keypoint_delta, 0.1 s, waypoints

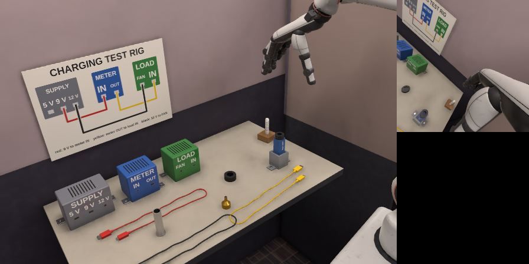R 247 396 1051, 0 100 0, -68 0 73, 136, tips 21 -15 175, 30 148 177, 6 149 178, -18 150 173, -40 147 146. Camera 689, -4 48 87, 100 8 0

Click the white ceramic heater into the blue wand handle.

R500500500493500507506500493i495500500m500455488r500463496l501483505
